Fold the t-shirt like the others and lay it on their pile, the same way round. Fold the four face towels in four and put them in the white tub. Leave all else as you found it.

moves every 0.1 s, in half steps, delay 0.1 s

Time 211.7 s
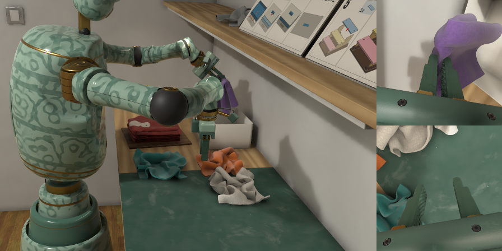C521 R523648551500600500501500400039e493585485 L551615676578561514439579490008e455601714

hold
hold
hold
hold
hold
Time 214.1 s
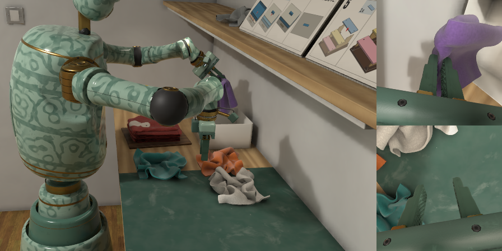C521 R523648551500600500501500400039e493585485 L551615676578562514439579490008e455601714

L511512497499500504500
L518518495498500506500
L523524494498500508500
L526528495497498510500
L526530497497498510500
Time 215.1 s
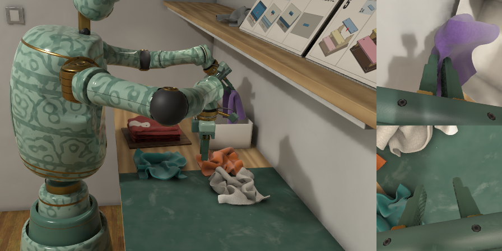C521 R523648551500600500501500400039e493585485 L563629676566574512427567487007e466603703

L525536506497500516500
L520536504497500516500
L514536502498500514500
L506538502498500512500
L498540499498500514500
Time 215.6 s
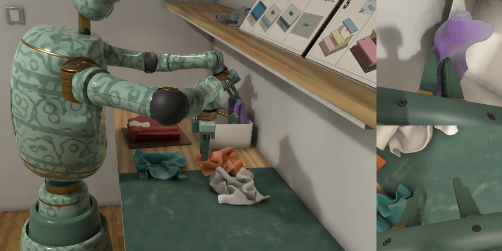C521 R523648551500600500501500400039e493585485 L569639677556582510419557486007e471604696

L490542499498500514500
L484542497498500514500
L478540496498500514500
L472534496497500516500
L464528495497500516500
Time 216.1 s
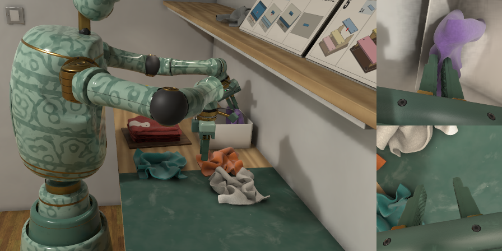C521 R523648551500600500501500400039e493585485 L566651676545589508412546485007e472607694

L460524494497500516500
L456526493497500516500
L459528492497500518500
L460530494497500518500
L462530493496500520500
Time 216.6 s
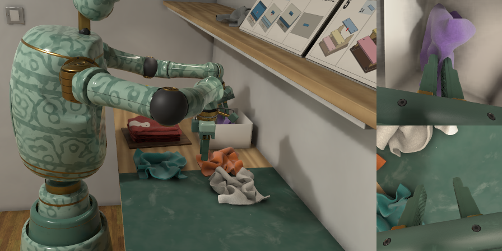C521 R523648551500600500501500400039e493585485 L555658674532595506407533484007e469610696

L466530494497500518500
L471528493497500518500
L476522497498500514500
L482516497499500510500
L490508499500500506500
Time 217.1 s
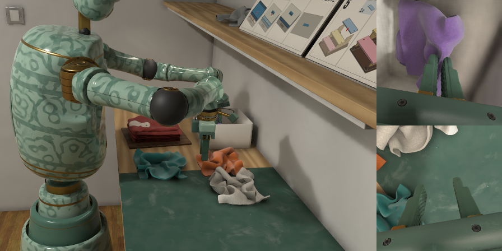C521 R523648551500600500501500400039e493585485 L548665673519598503403519483007e469611696

L496502499
hold
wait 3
L499498502
hold
hold
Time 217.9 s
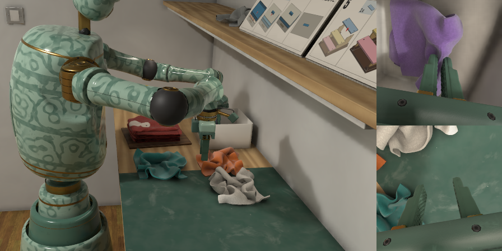C521 R523648551500600500501500400039e493585485 L547666673517598503403517483007e469611695

hold
L496500499499500502500
L492504500499500504500
L489506501498500506500
L489508501
L490508499500498506500
L488508498
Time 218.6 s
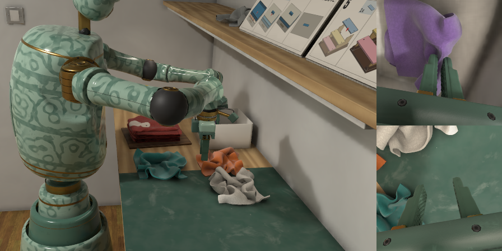C521 R523648551500600500501500400039e493585485 L545668673514599502403515483007e469612695

L488506498498500506500
L488506498498500506500
L490506499498500506500
L490506499498500506500
L488506498500500506500
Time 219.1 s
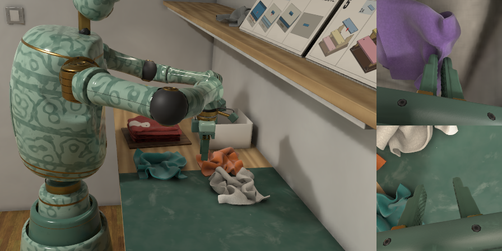C521 R523648551500600500501500400039e493585485 L543670673510600501402510483007e468613695

L487506500500500506500
L488506498498500506500
L488506498498500506500
L488506498498500506500
L490506499500500506500
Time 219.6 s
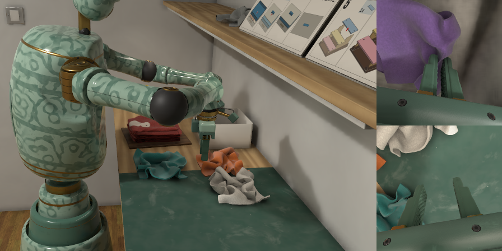C521 R523648551500600500501500400039e493585485 L540672672505600501402505483007e468613696

L494502500
hold
L498498499
hold
L498500499500500500506
L496500499
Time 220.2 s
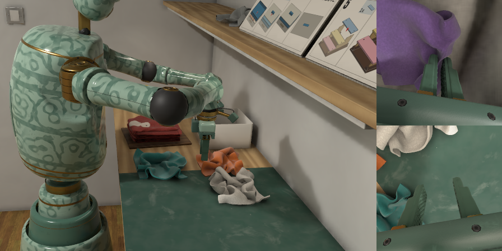C521 R523648551500600500501500400039e493585485 L539672672503600501402503483013e468613695

L494500500499500504506
L492500500
L492498498
L492498500
L492498500
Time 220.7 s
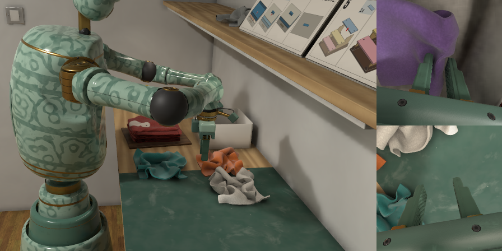C521 R523648551500600500501500400039e493585485 L537672672502600500402502482020e468613696

L494498498
L494494498
L496486499
L498478499
L500466500
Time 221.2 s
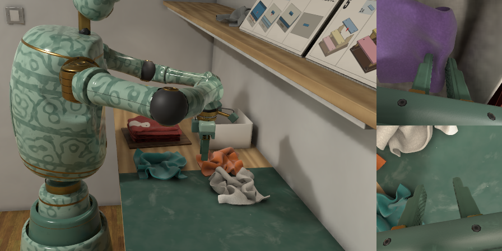C521 R523648551500600500501500400039e493585485 L536670672502600500402502483019e467612697

L502456501
L502444501
L504434501
L504428501
L506432500
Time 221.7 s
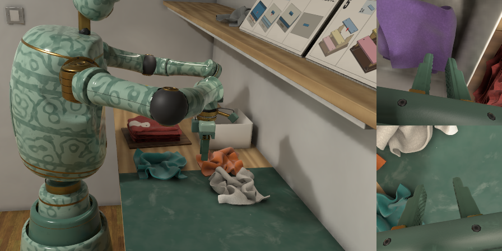C521 R523648551500600500501500400039e493585485 L537655672502600500402502483019e469605699

L506444500
L504460499
L502480501
hold
hold
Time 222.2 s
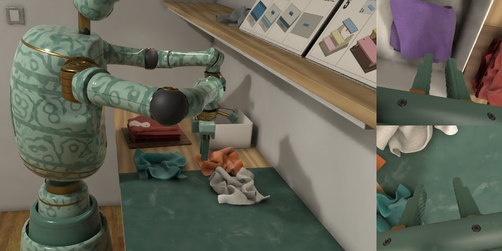C521 R523648551500600500501500400039e493585485 L538646672501600500402501483019e470600699

L498498499
B499500500
B490500500
B476500499
B462499499
B455499499
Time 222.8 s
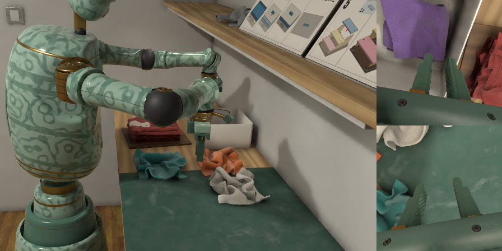C521 R515648549500600500501500400039e484585483 L529646670501600500401501483019e461600697

B457499499
B467499499
B482499499
hold
hold
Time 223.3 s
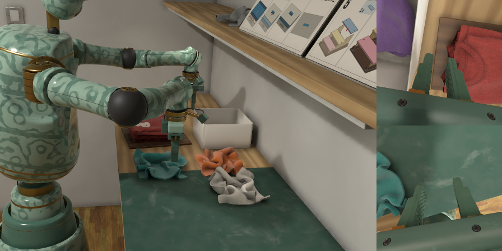C521 R500648546500600500501500400039e470585480 L515646667502600500401502483019e448600694

hold
hold
hold
hold
R494500507500504500500 L486500490500502500500
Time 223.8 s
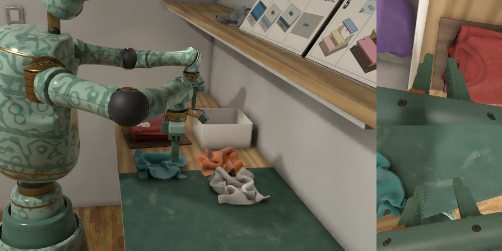C521 R500648546500600500501500400039e470585480 L516646667501600500401502483019e448600694

R485500514500508500500 L470498476500504500504
R476500524500512500500 L455498463500506500500
R470502529500514500500 L447500455500506500503
R469506533500516500500 L439502446499506502500
R467508534500518500497 L435504445499508502503
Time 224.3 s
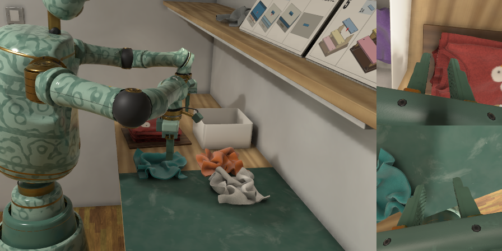C521 R495649552500600500490500401039e472587483 L504646657502600501401502488027e444600698

R466512536500520500500 L435504445499508502500
R466514536500520500500 L435504445499508502503
R468514536500520500500 L437506446499508504500
R466516536502518501500 L439506446499508504503
R469518534502518501500 L443508447499510502500
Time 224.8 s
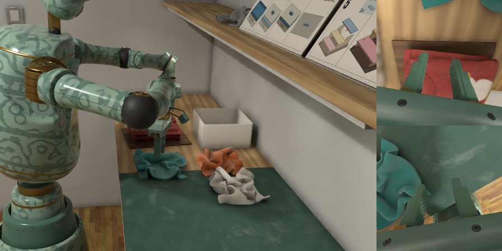C521 R486652562500600500472500404036e476591490 L488648642501600500400501495036e443600699

R467518532500520500497 L445508448499510502500
R469520533502520499500 L446514450498508499500
R469524534505518497500 L447522453499508498500e503524489
R469528534505518497500 L449536453499508496500
R471532533505518497500 L453546456500508494500
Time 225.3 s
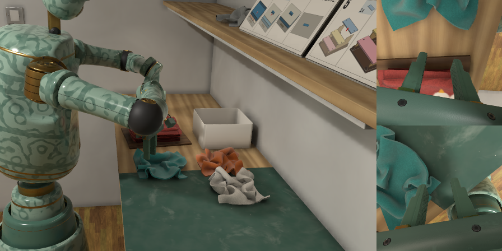C521 R478659571501600502455502411033e479598497 L474653629503600500400503503036e445605696

R474536530505518497500 L456554460499506496500
R475536528505516497500 L461554463499506496500
R479530521505514497500 L469544472499506496500
R485520514505510497500 L479532481
R493510508 L488518490
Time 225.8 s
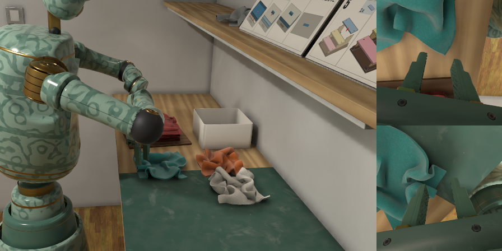C521 R472667577504600505443507418033e479606502 L465666621507600500401507508036e445614691

hold
R500500500500500500500
hold
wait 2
R498498499 L500500500500506500500
R496500499 L499500502500514500500
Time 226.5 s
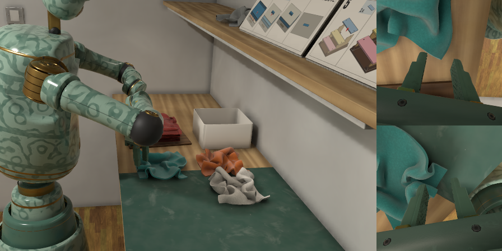C521 R472668578504600506443507418033e479606503 L464667620507600499401507510036e444615691

R496502499 L499500504501520502500
R494504498 L499502504501524502500
R495506496 L501504504501528504500
R495510496 L500506506501530504500e491514502
R496512499 L501506504501532504500
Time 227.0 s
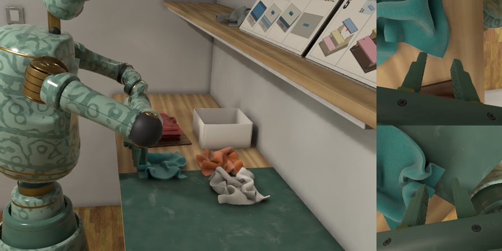C521 R471669577504600506443507418033e479607502 L465668621503600499406504533036e443617692

R496514499 L499508504501532502503
R498514499 L499508502501532502500
R498516499 L499510502501530502500
R498520499 L500516500501522502500
R500522500 L500522500501512502500
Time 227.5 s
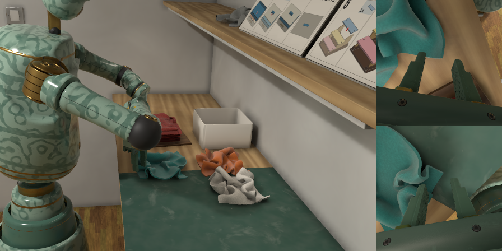C521 R470674577504600506443507418033e478610502 L465671622500600499418501557039e442619691

R500524500 L500528500500508500500
R499526502 L500530500500508500500
R499522502 L500526500500506500500
R502516501 L501518498
R500508500 L499510498
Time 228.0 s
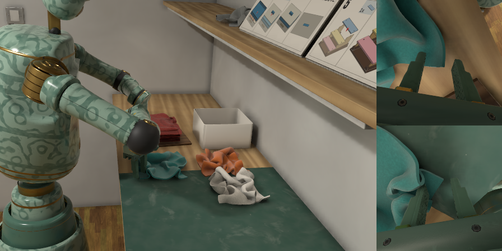C521 R471680577504600506443507418033e477613503 L465678622500600500421500562039e440624690

hold
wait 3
L500500500500502500487
hold
L500498500500500500500
hold
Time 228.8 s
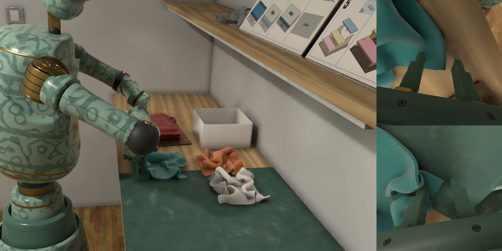C521 R471680577504600506443507418033e477613503 L465678622500600500422500562039e440624690

hold
hold
L498500499500500500487
hold
hold
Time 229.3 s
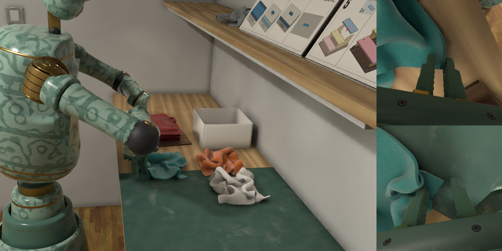C521 R471680577504600506443507418033e477613503 L465678622500600500421500562013e440624690

hold
L500500500500500500494
L500500500500500500494
L500498500500500500495
hold
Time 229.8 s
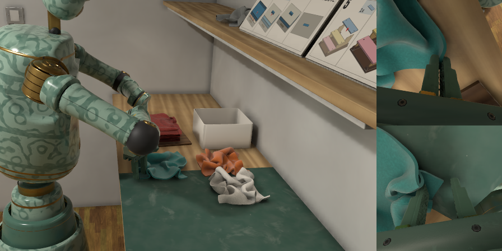C521 R471680577504600506443507418033e477613503 L465678622500600500421500562003e440624690

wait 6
R500500500
R500502500
R498504499
R498506499
R500506500
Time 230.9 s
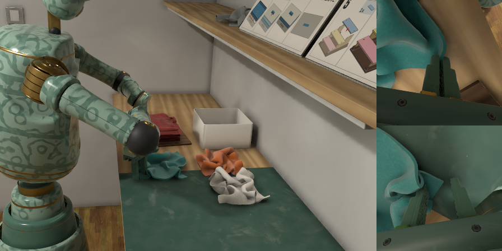C521 R470681577504600506443507418033e477614503 L465678622500600500422500562003e440624690

R500504500
R500504500
R500504500
R498504499
R498506499
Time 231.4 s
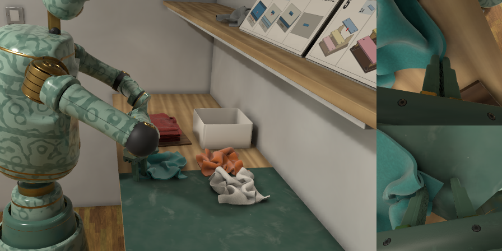C521 R471683577504600506443507418033e476614503 L465678622500600500421500562003e440624690

hold
R500504500499500502500
hold
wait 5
R500504500500500500497
hold
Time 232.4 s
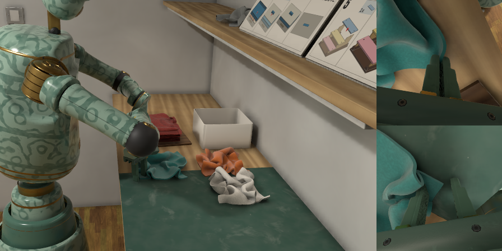C521 R471683577504600506443507418033e476614503 L465678622500600500422500562003e440624690

R501506502500500500495
R501504502
R501504504501500498494
R503504505
R501504502502500499497
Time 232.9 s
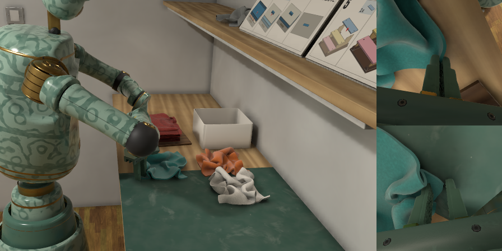C521 R471683578505600507443508418019e476615503 L465678622500600500421500562003e440624690

R503504505
R503504505502500499496
R503504505502500499500
R501504504503500497497
R503504505505500497500
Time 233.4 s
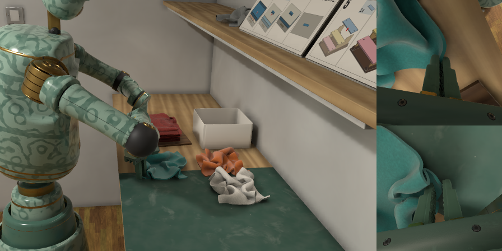C521 R472682579506599509443511419008e476615503 L465678622500600500421500562003e440624690

R501504504505500497497
hold
R499504502
hold
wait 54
R500492500500504500500 L499490502499496498500
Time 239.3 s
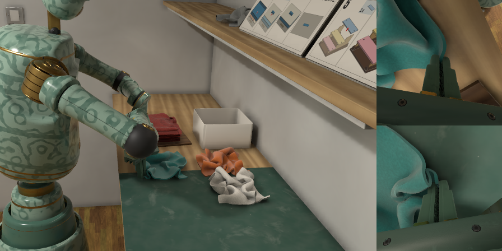C521 R472682579508599511443514419003e476615502 L465678622500600500421500562003e440624690

R503478497502506501500 L501478502497490495500
R504460493502510501500 L504464501497486495500
R503448489502512499500 L502456499495482494500
R507440485502516499500 L504450501493480494500e502478513
R505438483504518499500 L503446503493478494500
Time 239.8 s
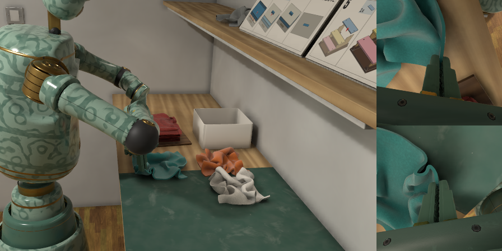C521 R474672577510599512436516425003e476610499 L466668622505600496414506551003e441619693

R507436483506520500500 L506444502493476494500
R510438482508522502500 L506444502491476495500
R510438480510522503500 L506444502491476495500
R510438480510522503500 L506442502491476495500
R511438478510524503500 L506442502491476495500
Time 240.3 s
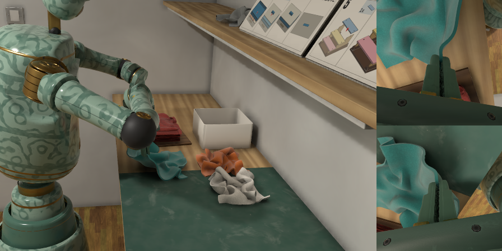C521 R476655572511598518422520441003e474603490 L467653623512599491406514530002e442610697

R510438480510524503500 L506442502490476497500
R508438481510522501500 L504442501490478497500
R507438483510522501500 L503440503489478495500e498468512
R503438484508520502500 L499440502491480495500
R502436486505518504500 L500438500490482497500
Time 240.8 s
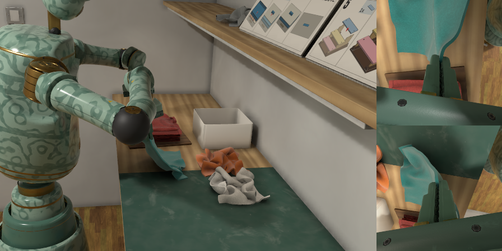C521 R478638567514596524411523460003e471596482 L468638623518597485402519509002e442600701

R500434487507516504500 L498436499490482499500
R497436489507516504500 L496434499490482499500
R495436488506516502500 L494434500492482498500
R495436488506516502500 L494434500492482498500
R495438490507516504500 L492436500492484500500
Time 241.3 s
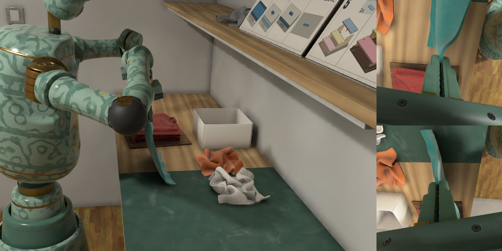C521 R478620564515595528406522475003e469589479 L468620623523595480403521491002e442586703

R494442492505516504500 L492442498492486500500
R495454494504512501500 L494452498492488498500e495472503
R495466496504508501500 L494464500494490498500e496480501
R496482499 L496480501
hold
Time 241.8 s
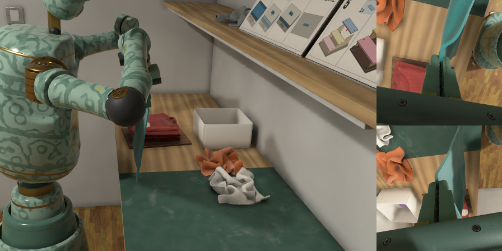C521 R477609563516594531403521485003e469584478 L466609623526594477404521481002e440579704

R500500500
hold
hold
hold
hold
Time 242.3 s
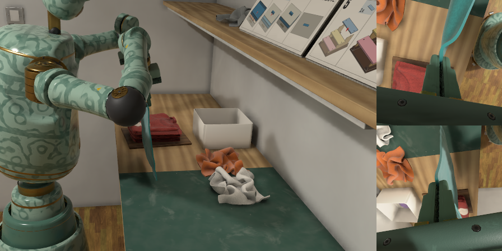C521 R477610563516594530403521485003e469584478 L466609623525594477404521481002e440579704

hold
R498498499500502500500
hold
hold
R500500500
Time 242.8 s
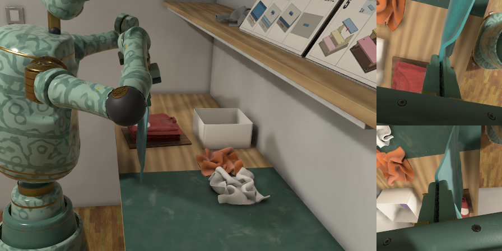C521 R477609563516594530403521486003e469584478 L466609623525594477404521481002e440579704

hold
hold
hold
hold
hold
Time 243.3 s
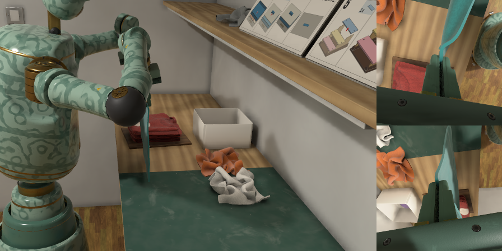C521 R477610563516594530403521486003e469584478 L466609623525594477404521481002e440579704

hold
hold
hold
hold
hold
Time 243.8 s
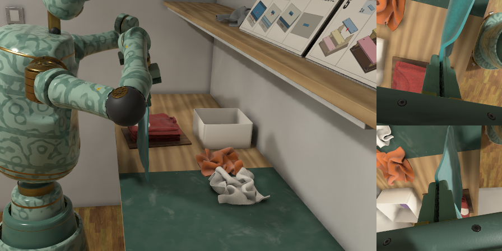C521 R477610563516594530403521486003e469584478 L466609623525594477404521481002e440579704

hold
hold
hold
hold
hold
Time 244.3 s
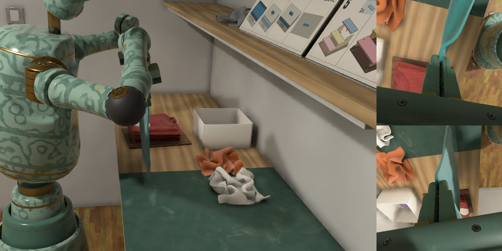C521 R477610563516594530403521486003e469584478 L466609623525594477404521481002e440579704

hold
hold
hold
hold
hold
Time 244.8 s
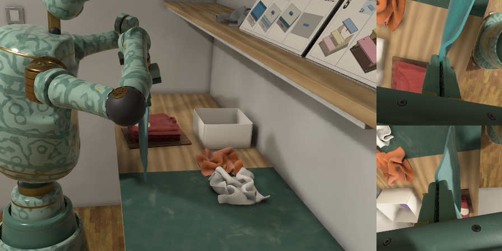C521 R477610563516594530403521486003e469584478 L466609623525594477404521481002e440579704

hold
hold
hold
hold
R506504500499500502500 L508504502499498502500
